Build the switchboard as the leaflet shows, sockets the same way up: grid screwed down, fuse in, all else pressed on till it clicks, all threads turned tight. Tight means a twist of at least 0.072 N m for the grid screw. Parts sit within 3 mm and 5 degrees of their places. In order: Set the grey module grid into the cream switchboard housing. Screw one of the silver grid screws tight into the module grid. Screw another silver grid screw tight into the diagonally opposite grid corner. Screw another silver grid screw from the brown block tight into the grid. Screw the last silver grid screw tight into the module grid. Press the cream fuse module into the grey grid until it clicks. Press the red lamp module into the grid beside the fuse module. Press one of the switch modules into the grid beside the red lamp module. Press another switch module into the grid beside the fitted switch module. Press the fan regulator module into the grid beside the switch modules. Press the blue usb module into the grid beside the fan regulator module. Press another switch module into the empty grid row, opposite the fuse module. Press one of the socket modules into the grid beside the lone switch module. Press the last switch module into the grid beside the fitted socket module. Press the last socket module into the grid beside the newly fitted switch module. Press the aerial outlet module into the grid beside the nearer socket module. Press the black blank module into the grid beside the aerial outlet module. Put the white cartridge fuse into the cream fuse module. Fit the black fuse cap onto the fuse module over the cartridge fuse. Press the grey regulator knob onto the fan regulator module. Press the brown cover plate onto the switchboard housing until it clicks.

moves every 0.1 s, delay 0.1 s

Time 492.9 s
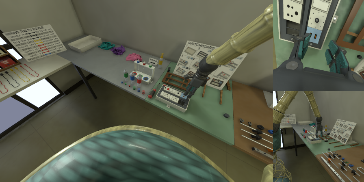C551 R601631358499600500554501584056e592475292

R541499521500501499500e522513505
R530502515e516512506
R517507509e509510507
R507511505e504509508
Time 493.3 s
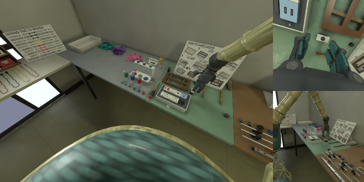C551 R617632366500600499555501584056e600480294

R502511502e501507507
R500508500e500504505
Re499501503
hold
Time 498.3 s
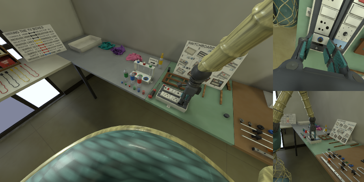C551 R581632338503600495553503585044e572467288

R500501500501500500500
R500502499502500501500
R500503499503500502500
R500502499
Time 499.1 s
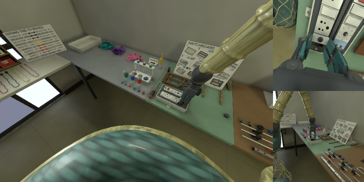C551 R582633338501600498553501585044e574467288

R501508499502500501500
R500511499
R500511500
R500509500
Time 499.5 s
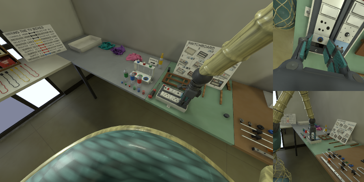C551 R582636338500600500553500585044e577468289

R500510500
R500508500
R500507500
hold
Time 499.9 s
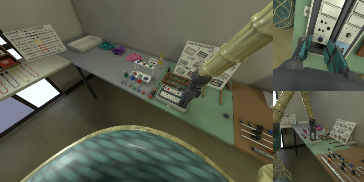C551 R582637338500600500553500585044e577469291

hold
R500503500e505502501
R500499500e505500498
R500498500e502499498
Re500499499
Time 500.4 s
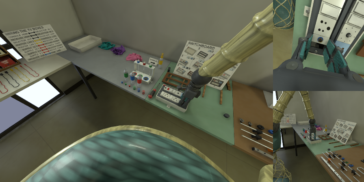C551 R582637338500600500553500585044e577469290

hold
hold
R500498500500500501512
hold
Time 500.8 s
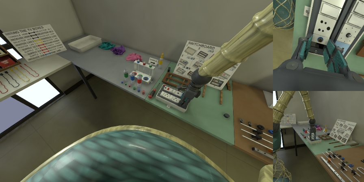C551 R582637338500600500553500585044e578469290

R500498499500500500500
R499500499
hold
hold
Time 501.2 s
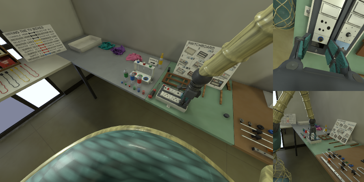C551 R582637338500600500553500585056e578469290

R500497500
R500491500
R500488506
R499489514500499500500
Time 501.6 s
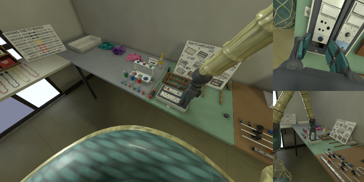C551 R582634338500600500553500585056e578467287

R499493527
R499497542500498500500
R498500552500497500500
R498500557500497500500e501519526
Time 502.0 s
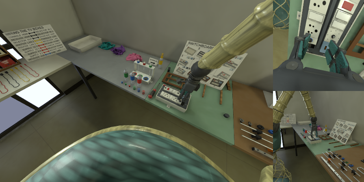C551 R581632352500600499551500586056e577471293

R498500559500497500500e502521527
R498500560501497500500e502523528
R498500561501497500500e501524528
R498500560501497500500e500526528
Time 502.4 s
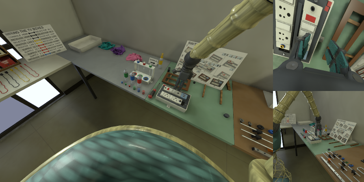C551 R581632378500600499547501588056e578481305

R498500560501497500500e499528528
R498500560501497499500e499530528
R498500560501497499500
R498501560501497500500
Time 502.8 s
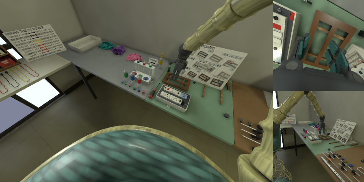C551 R580631404500600499543501590056e577494318

R498501560501497500500
R498500560501497500500
R498500556501497500500e498541526
R498501548501497500500e498539523
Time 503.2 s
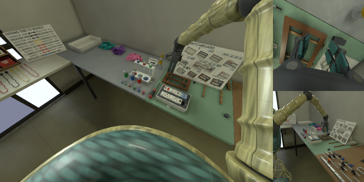C551 R579631429500600498539502592056e576511330

R500504535e498531516
R500510521502499499500e498523512
R499513510
R499513503
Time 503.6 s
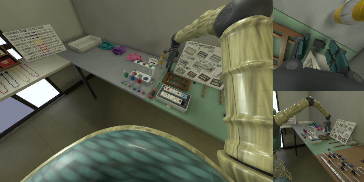C551 R579634442501600499537501593056e575523336

R501508500
R501504499500500500500
hold
hold
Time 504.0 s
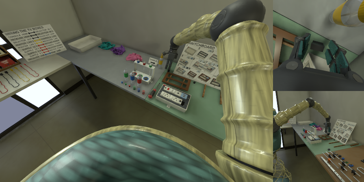C551 R579637443501600499537500593056e575524337

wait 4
R500500499
hold
hold
hold
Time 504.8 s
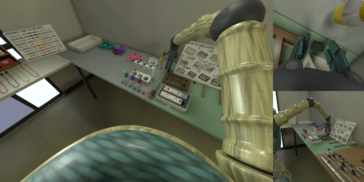C551 R579637443501600499537500593056e575524337

R500503500
R500506500501499500500
R500508501
R500507501500499500500
R500504500
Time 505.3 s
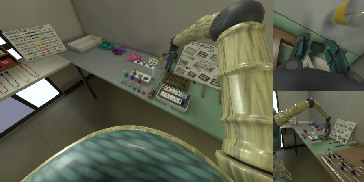C551 R579640443501600500536500593056e575525337

hold
hold
hold
hold
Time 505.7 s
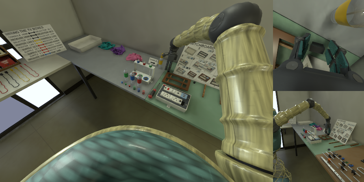C551 R579641443501600500535500594056e575525337

hold
R500500500
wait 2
R499500500500500500460
R499500499500500500460
R500500499500500500460
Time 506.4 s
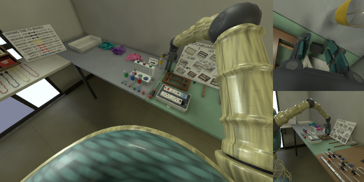C551 R579641443501600500535500594044e575525337

R500500500500500500490
R500500500500500500490
R500500500500500500490
R500496500
R500490500
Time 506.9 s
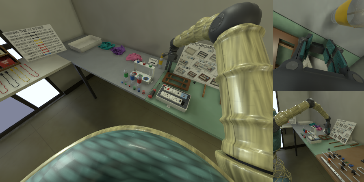C551 R579640443501600500535500594044e575525337

R500481496501497500500
R500473488501491500500
R501473475500481500500
R502482459499468501500e526462473
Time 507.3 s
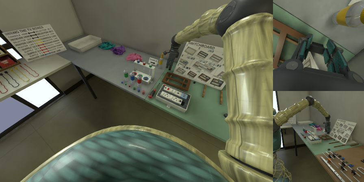C551 R580631437501600501521499598044e578515332

R504491447499459501500e537461467
R505494440500454501500e542464463
R503494438499452501500e544470461
R503495437499451501500e545476461
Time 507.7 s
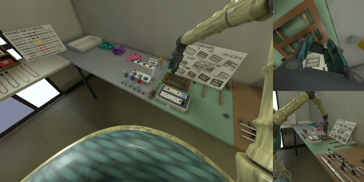C551 R581628413499600501457499590044e594499316

R504496438498451501500e545481461
R504496437498452501500e546486461
R504495437498452501500e545490460
R504495437498451501500e544493459
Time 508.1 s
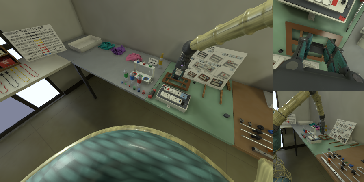C551 R583626386498600499408499539044e613492299

R504496437498451500500e543497459
R504496438498451500500e541499458
R504496438498452500500e539502457
R505496438498452500500e538504456
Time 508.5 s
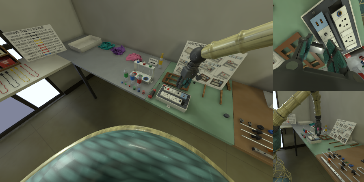C551 R584624359500600497405499468044e630490280

R505497442498455499500e534505459
R504497449498460499500
R502500461498470499500
R501506475499481500500
